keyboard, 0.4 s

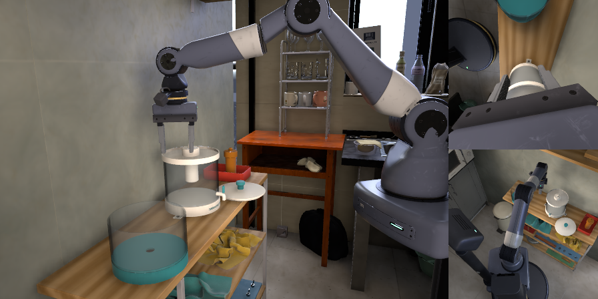R -129 203 884, 0 100 0, -100 0 -4, 63. Camera 424, 0 23 97, 100 2 0

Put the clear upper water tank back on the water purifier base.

> a12 f26 s87 q40
